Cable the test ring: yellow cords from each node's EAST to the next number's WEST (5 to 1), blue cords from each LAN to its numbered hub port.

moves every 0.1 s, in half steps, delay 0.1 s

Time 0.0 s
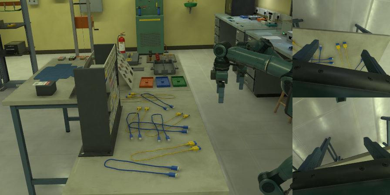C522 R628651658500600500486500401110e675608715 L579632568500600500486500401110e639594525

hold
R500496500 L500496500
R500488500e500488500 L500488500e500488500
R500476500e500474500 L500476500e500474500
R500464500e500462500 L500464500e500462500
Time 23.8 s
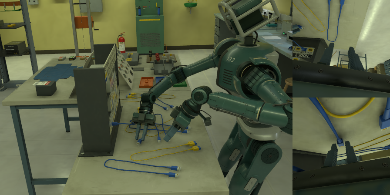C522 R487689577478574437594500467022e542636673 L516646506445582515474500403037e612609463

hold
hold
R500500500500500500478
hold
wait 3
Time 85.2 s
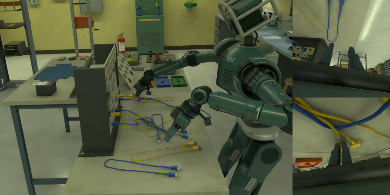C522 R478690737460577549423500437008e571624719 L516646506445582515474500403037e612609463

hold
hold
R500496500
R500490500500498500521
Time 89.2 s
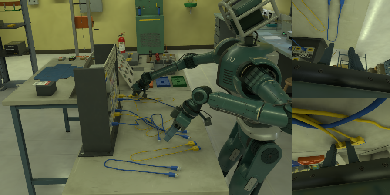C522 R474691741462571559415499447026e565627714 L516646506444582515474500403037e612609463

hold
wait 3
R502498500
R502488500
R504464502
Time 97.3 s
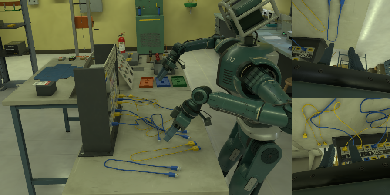C522 R514646687443581485525500403035e611602732 L516646506444582515474500403037e612609463

hold
hold
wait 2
L500498504502500500500
L497496512506500502500
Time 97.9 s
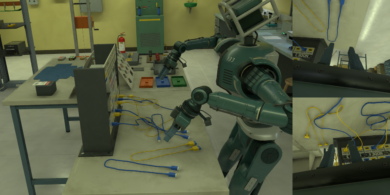C522 R516646689444582485526501404035e613601732 L516646506445582515474500403037e612609463

L496494520510502505500
L496492526514502505500
L495488534518502505500
L495484542523502508500
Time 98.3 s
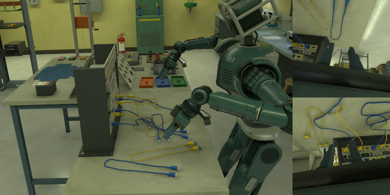C522 R516646689444582485526501403035e613601732 L515645510443579521473506404037e613609463

L494480548527504510500
L496474552531502511500
L495468558535502511500
L495460560541502509500
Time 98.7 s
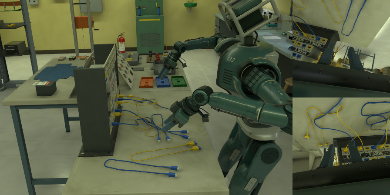C522 R516646689444582485526501403035e613601732 L514640519438570536471522407037e613609463

L495454562545500510500
L497446562550498508500
L497438560556496507500e500490498
L494430554562494503500
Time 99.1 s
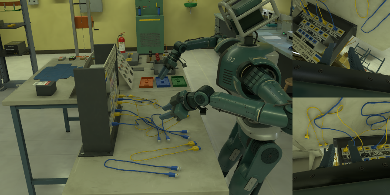C522 R516646689444582485526501403035e613601732 L513631532434550555469549418037e613609463

R500500500 L490426547568492498500
L483424539575488490500
L476432526576486482500
L467444515574484476500
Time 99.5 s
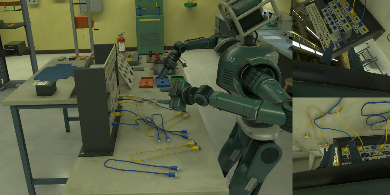C522 R516646689444582485526501403035e613601732 L510615542429520568475583450037e611607463

L459456505573482472500
L452470498571482466500
L446486494568480459500e456484502
Re500504502 L441502489566478455500e451492506
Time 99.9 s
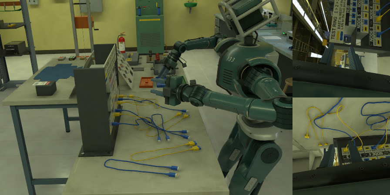C522 R516646689444582485526501403035e613601732 L502606544423499563498600499037e604603463

L439518485566474451500e449496506
L439534483564472449500e447498510
L443550485561470447500
L449566486559468443500
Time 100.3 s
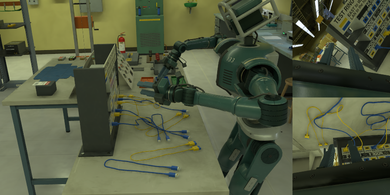C522 R516646689444582485526501403035e613601732 L489609540412501548527584547037e593602464

L457580488555466440500e449500516
L469594491551464438500e451510516
L480606496547464436500e450512520
L496612502541462435500e450512522
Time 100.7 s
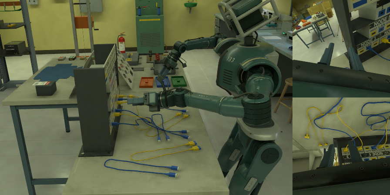C522 R516646689444582485526501403035e613601732 L480626538408525529538542583037e582602468

L510616505536462433500e452514524
L525616510532462432500e452516528
Re500506500 L539610517526464432500e458516529
L550602522520468431500e456514528
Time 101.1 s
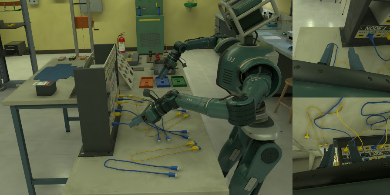C522 R516646689444582485526501403035e613600732 L482650539422560517522501598037e572605472

L562590525516470431500e460520529
L572578530514472433500
L579566535511476435500
L583552537507482434500
